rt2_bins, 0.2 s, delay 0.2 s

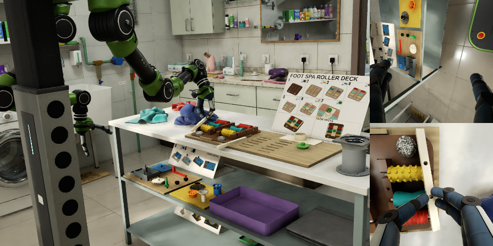R 642 -67 86, -2 7 -100, -6 100 7, 5, tips 0 -13 145, 12 7 144, -12 12 146. L 200 221 7, 53 0 -85, -85 0 -53, 126, tips 0 75 145, 12 -74 147, -12 -74 147. Base. Camera -643 -1428 509, 63 74 -24, 75 -66 -7

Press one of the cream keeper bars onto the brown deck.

0 138 128 127 129 129 124 255 128 128 128 128 128 128 128 128 128 128 128 128 128 128 128 0 128 128 128 128 128 128 128 128 128 128 128 128
